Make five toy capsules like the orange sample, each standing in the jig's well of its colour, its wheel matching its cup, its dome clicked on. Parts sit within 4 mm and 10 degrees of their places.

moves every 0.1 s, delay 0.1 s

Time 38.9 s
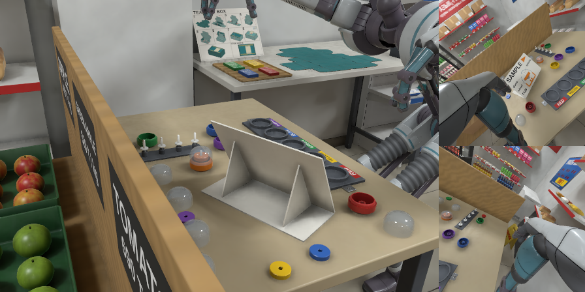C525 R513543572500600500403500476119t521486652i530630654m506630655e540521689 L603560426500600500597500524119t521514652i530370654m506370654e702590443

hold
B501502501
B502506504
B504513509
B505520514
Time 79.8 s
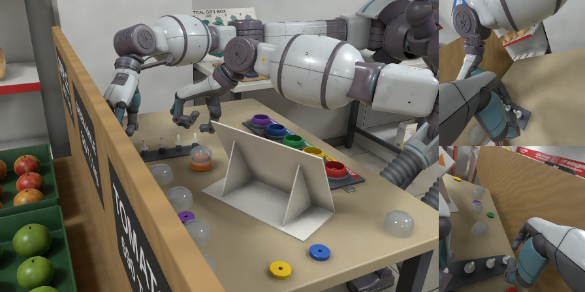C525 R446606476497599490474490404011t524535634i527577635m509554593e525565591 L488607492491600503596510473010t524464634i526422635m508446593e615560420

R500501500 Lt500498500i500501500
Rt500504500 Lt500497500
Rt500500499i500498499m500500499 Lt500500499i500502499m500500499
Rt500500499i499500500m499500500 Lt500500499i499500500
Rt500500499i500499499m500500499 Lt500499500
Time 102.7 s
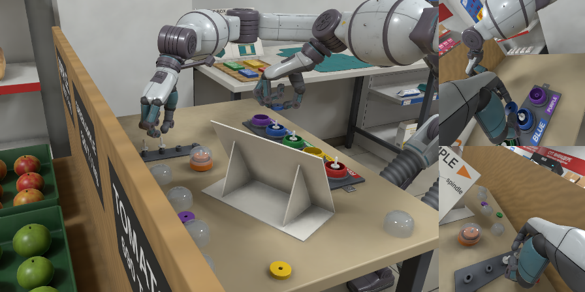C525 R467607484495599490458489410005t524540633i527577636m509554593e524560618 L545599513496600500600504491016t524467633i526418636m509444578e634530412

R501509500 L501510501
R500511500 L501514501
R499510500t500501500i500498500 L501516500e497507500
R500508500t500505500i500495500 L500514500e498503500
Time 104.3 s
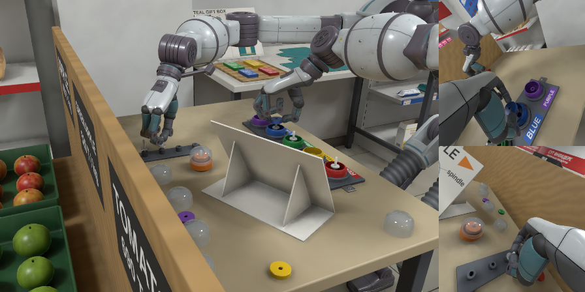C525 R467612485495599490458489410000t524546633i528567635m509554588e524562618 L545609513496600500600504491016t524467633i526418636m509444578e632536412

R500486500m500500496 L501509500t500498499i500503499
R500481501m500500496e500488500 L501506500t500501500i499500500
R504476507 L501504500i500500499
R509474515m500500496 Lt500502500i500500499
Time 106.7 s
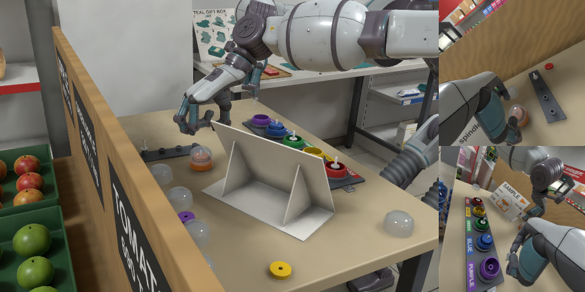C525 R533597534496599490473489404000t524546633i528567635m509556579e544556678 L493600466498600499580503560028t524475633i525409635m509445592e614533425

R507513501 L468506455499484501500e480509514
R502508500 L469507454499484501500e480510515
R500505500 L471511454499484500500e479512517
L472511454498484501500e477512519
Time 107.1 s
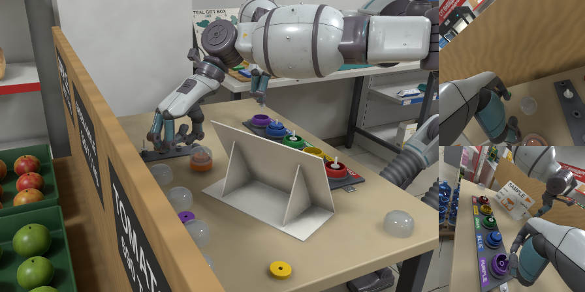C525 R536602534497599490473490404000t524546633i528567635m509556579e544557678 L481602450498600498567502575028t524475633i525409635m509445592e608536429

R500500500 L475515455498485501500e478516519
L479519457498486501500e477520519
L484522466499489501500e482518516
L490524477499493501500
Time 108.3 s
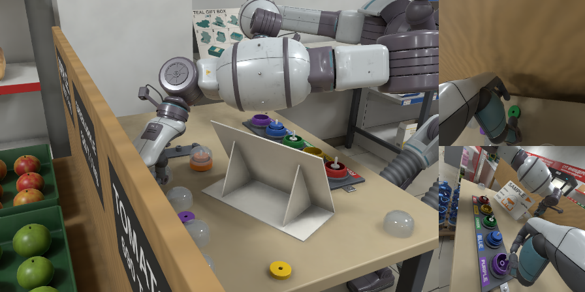C525 R536602534497599490473490404000t524546633i528567635m509556579e544557679 L467616425498600496543504590028t524475633i525409635m509445592e595548440

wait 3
R500504499 L501504501
R500508499 L501509502
R500512500 L500511501
R499514500 L500510500
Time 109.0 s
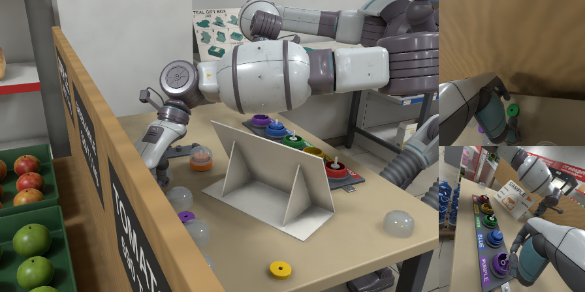C525 R536605534497599490473490404000t524546633i528567635m509556579e544559678 L467619426498600496543504590028t524475633i525409635m509445592e595550440

R499512501 L500507500
R500508500 L500506500
R501506500 L500503500
R500505500e500500499
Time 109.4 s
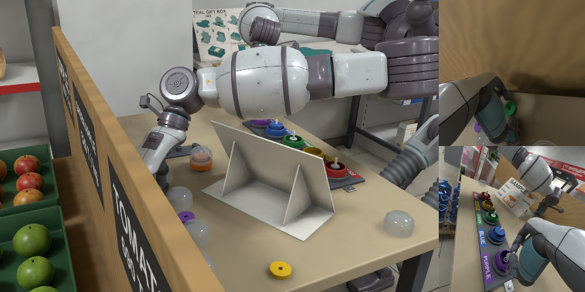C525 R535609534497599490473490404000t524546633i528567635m509556579e544560679 L467622426498600496543504590028t524475633i525409635m509445592e595551440

R500503500e500498500
R500501500e500499500
Re500500500
hold
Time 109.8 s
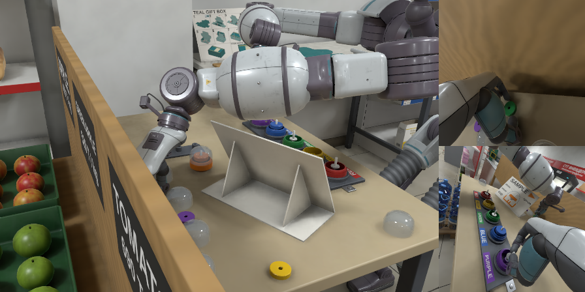C525 R536610534497599490473490404000t524546633i528567635m509556579e544560679 L467622426498600496543504590027t524475633i525409635m509445592e595551440

Rt501504498i501497499 Lt500498500i500501500
R499502499t500501500i500499500 Lt500495500i501505500
R499504499t500499500i500501500 Lt500492500i501508500
R499504499 L500501500t500489500i501510500
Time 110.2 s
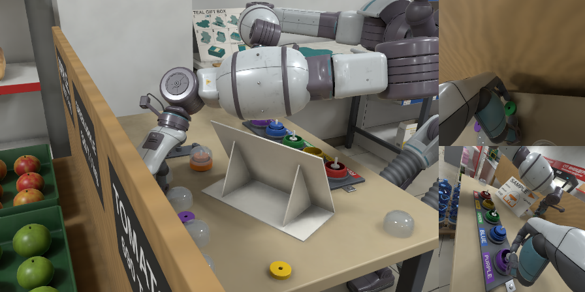C525 R535611534497599490473490404000t524545633i528568636m509556579e544560678 L467622426498600496543504590021t524471633i525413635m509445592e595551440

Rt500499499i500501499 Lt500491500i501510500
R500501500t500499500 Lt500502500i500501500
Rt500497500i499503500 Lt501499498i501506497m500500498
Rt501493501i499509500m500499504 Lt501493496i502510495m500501496
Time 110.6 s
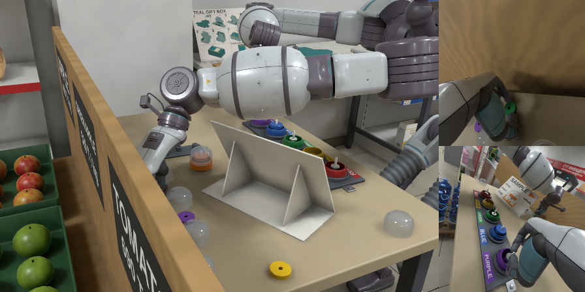C525 R535611534497599490473490404000t524544633i527570635m509556579e544561678 L468622426498600496543504590018t524469633i526417635m509445592e595551440

Rt500494500i499507500m500500507 L500500500t501489496i502511495
R500498500t500497500m500501508 L500499500t501488496i502513495m500500496e498496502
R500494500t500501500m500500508 Lt501487496i502514495m500500496
R500489500m500499506 L500499500m500500496
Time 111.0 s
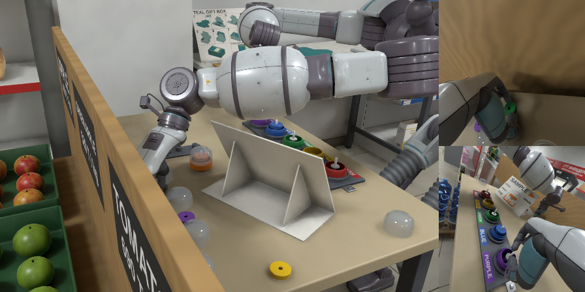C525 R535610534497599490473490404007t524539633i527576635m509556587e544560678 L467621425498600496543504590016t525468633i526418635m509446587e595550440

R499485499m500499505 L500500500t501487495m500500496
R494479496m500499503
R488478492m500500502 L500498500m500500496
R480482486500501500500 L500494501
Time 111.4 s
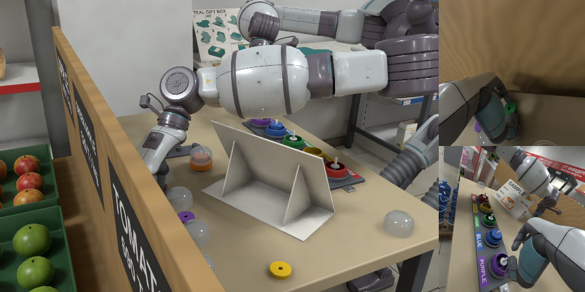C525 R533602532497599490473490404005t524540633i527577635m509554592e543557677 L468621426498600496543504590016t525467633i526418636m509446583e595550440

R472487481500502500500 L501489502m500500497
R468491478500502500500e486495476 L504482509500503500500m500499498
R467494478500502500500e487494477 L509476518500507500500
R467495478500503501500e487496475 L517473529500512500500
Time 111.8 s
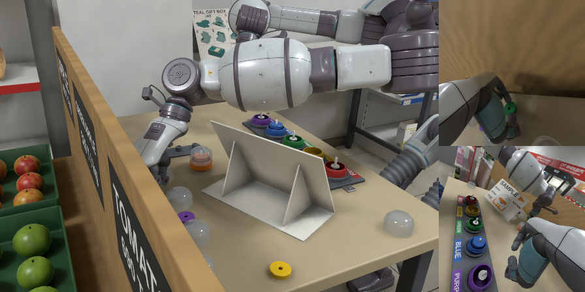C525 R520598524498600490471490405005t524540633i527577635m509555592e537555667 L469614429498600496547504588016t525467633i526418636m509445579e598546437

R468495478e488499476 L524473537501515499500e525477477
R467497477500502501500e488498474 L530477542501518499500e528478476
R466497477499503500500e489498474 L532479543501519499500e529480477
R466500477e490500474 L535485542501519499500e530486478
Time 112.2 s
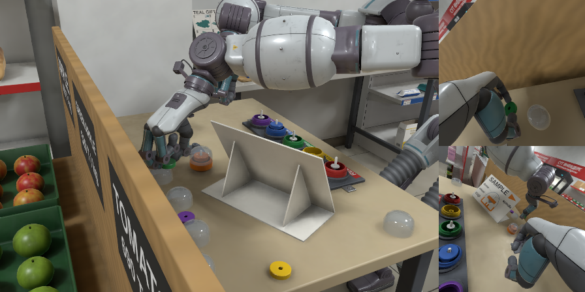C525 R506597514497600490467490406005t524540633i527577635m509555592e532554656 L481604446497600496567505574016t525467633i526418636m509445579e609537428

R467499478500502501500e490500474 L535485540501519499500e528489479
R467501478500502501500e491500473 L537487539501520499500e529492480
R467500477500503501500e491500472 L539488537502520499500e529494480
R467501477500503501500e492501471 L540489535502520499500e529494482
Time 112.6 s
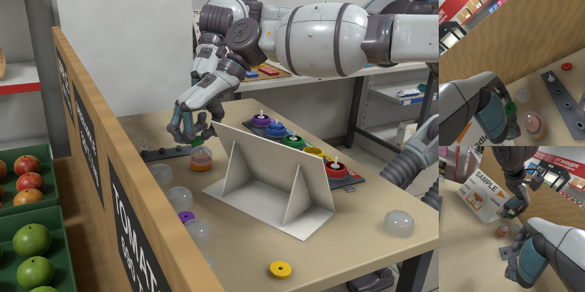C525 R492596505497600491465490407005t524540633i527577635m509555592e528554644 L496598462496600497585505553016t525467633i526418636m509445579e621533419

R467502477e493501471 L541490534501520499500e529495483
R466503478499502501500 L543492533501520499500e528497484
R466503478499503501500 L544492531501520499500e529499484
R467503478500503501500 L545494529501520498500e529499485
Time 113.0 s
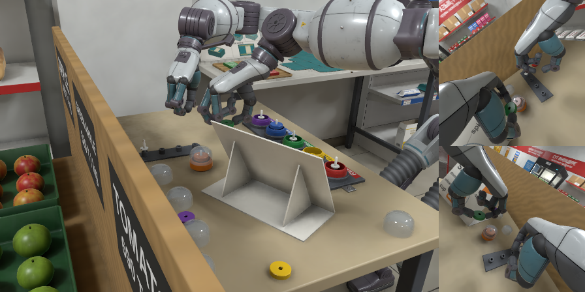C525 R478597495497600490462490408005t524540633i527577635m509555592e525555631 L514595476495600498596505527016t525467633i526418636m509445579e633531413

R468504477500502502500 L546495528501520498500e531500484
R468506477500502502500 L548496526502520499500e532502485
R468508478500503501500 L549497524502519499500e532503486
R471510481 L550500522501519499500e531506487
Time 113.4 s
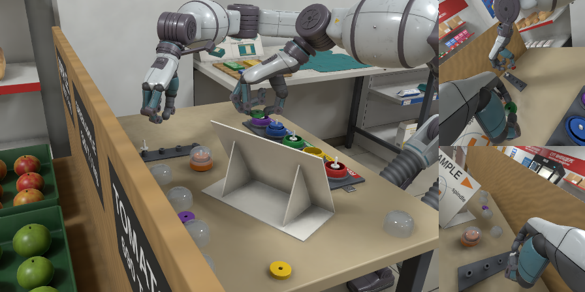C525 R465599486497600491459491409005t524540633i527577635m509555592e524556616 L534593487495600499600505499016t525467633i526418636m509445579e646531407

R476512484499502501500 L549503519501519499500e532508487
R483514489 L543508515501517499500e529511488
R490514493 L534511510501513499500e523510491
R495512498 L520513505501507498500
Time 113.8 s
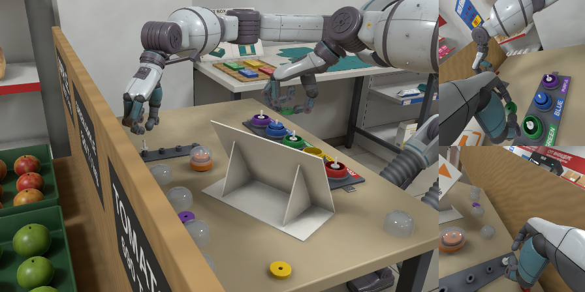C525 R457605480497599490458490410005t524540633i527577635m509555592e524560608 L552595494495600500597505476016t525467633i526418636m509445579e658535402

R498508500 L507512502
R499504501 L501509501
R500502500
hold
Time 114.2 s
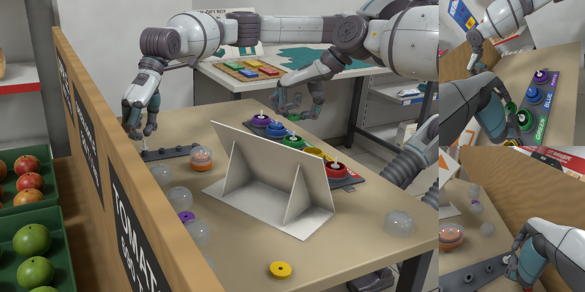C525 R456607480496599490457489410005t524540633i527577635m509555592e523561608 L553599494497600501596503474016t525467633i526418636m509445579e658537401

hold
Lt500487495i503515493m500499499
hold
hold
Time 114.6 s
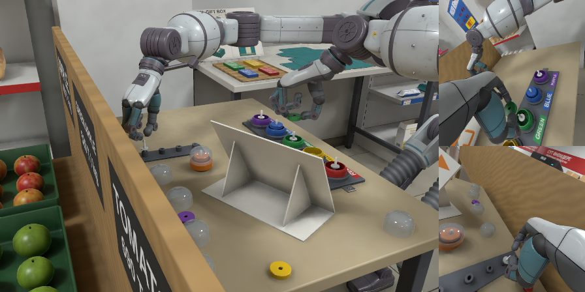C525 R457607480496599490457489410005t524540633i527577635m509555592e524561608 L554599494497600501596503474016t524467633i526418636m509444578e659537401

R500504500 L502505500
R500507500 L503510501
R500510500 L502514501
R499510500t500501500i500499500 L500515500
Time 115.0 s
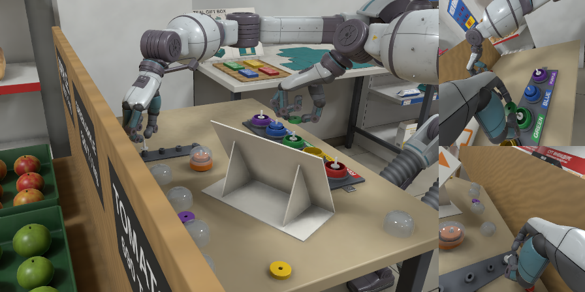C525 R457609480496599490457489410005t524540633i527577635m509555592e524562608 L554601495497600501596503474016t524467633i526418636m509444578e659538401

R500509500t500505500i501495500 L500514500
R500507500 L500511500
Ri501495500 L500508500
Rt500503500i500495500 L500506500
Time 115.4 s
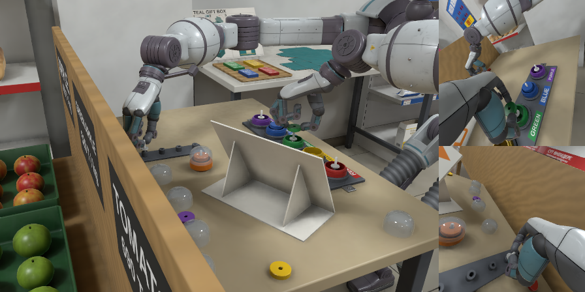C525 R456612480496599490457489410000t524544633i527572635m509555592e524564608 L554607495497600501596503474016t524467633i526418636m509444578e658541401

Rt500503500 L500505500e500499500
Rt500503500i500495500 L500504500
Rt500500499i500499499
Rt500501498i500498498m500500498
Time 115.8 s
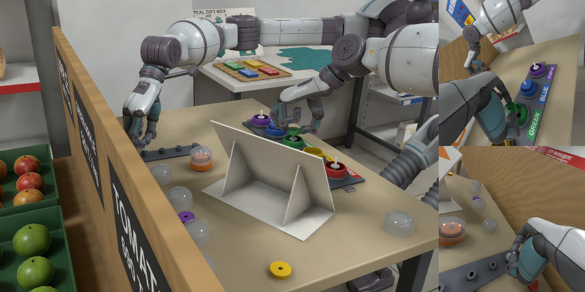C525 R456612480496599490457489410000t524546634i527569636m509555592e523564608 L554609495497600501596503474016t524467633i526418636m509444578e658541401

Rt501504497i501496497m500499496
hold
Rt501505498m500500496 L500501500t501489496i502514494
Rm500500496 L501504501t501491497i502512495
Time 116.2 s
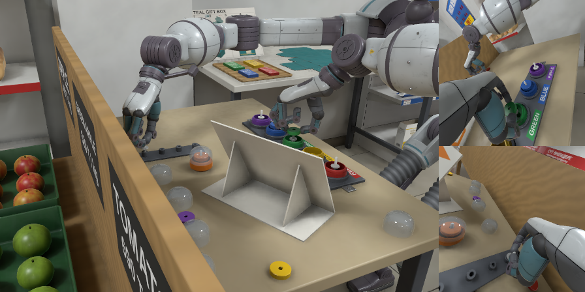C525 R456612480496599490457489410000t524546632i528568634m509554588e523564608 L554609495497600501596503474016t524467633i526418636m509444578e658541401

Rm500500496 L501507501t501494498i501508496
Ri501496499m500500496 L500508501t500498499i500503499
Rm500500496 L500507501t499500500i500499500
L500505501t499501500
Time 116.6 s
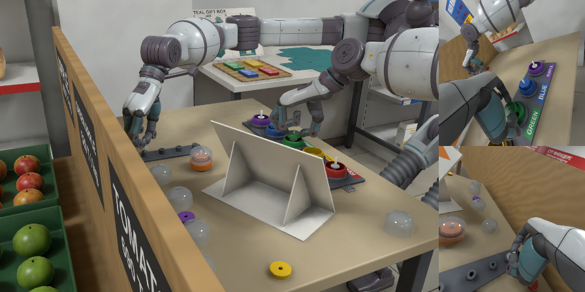C525 R456612480496599490457489410000t524546632i528568635m509554583e523564608 L554612495497600501596503474017t524468634i526417636m509444578e657543401

Rm500500496 Lt500502500
Li500499500
Lt500502500
Ri500495498m500502499 L500495500t500505501i499495500m500500501
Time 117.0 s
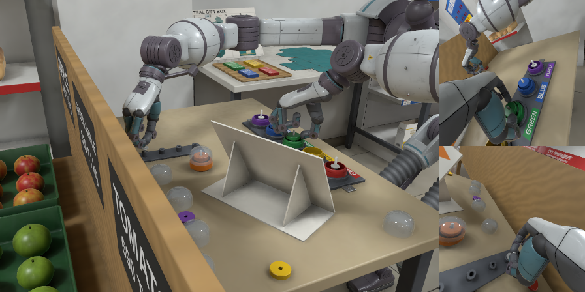C525 R456612480496599490457489410000t524546632i528568635m509554579e523564608 L554612495497600501596503474020t524470634i526415636m509444578e657543401

R500499500 L500489500t500506500i499493499m500501506
R500495500 L499479499t500504499m500501507
R500490500 L498469497m500500507e505482502
R501480500 L493459492m500500507e505480503
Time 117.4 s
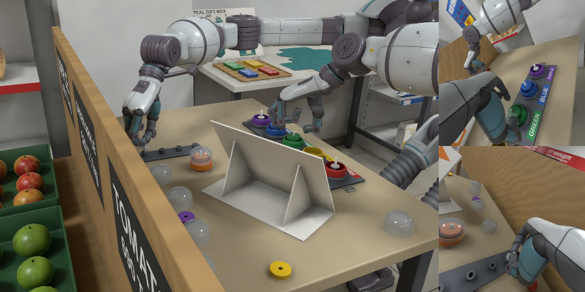C525 R456610480496599490457489410000t524546632i527567635m509556579e523563608 L554604494497600501596503474028t524475633i525409635m509445585e658539401

R506473500 L487454487m500500507e505480503
R521473499501501500500 L481456479500499500500m500501506e504483503
R538478498501502500500 L476459472500498500500e504486502
R548483498500503500500e501482522 L474465466500498500500e501492502
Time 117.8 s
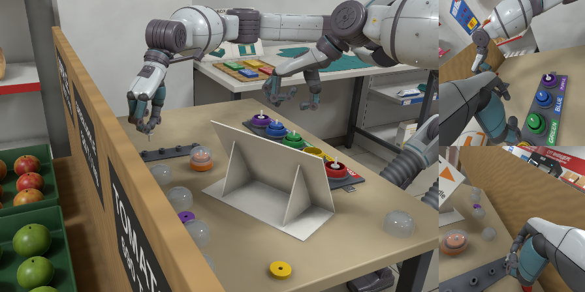C525 R465600480495599491456490411000t524546632i527567635m509556579e524556612 L547586486497600501597503475028t524475633i525409635m509445592e660532402

R552487498e501484520 L473471462500498500500e502495500
R553491498500502499500e502486516 L473476457e501496501
R554494497500502499500e502488513 L474481454500498500500
R554495497501503499500 L476486451500497500500
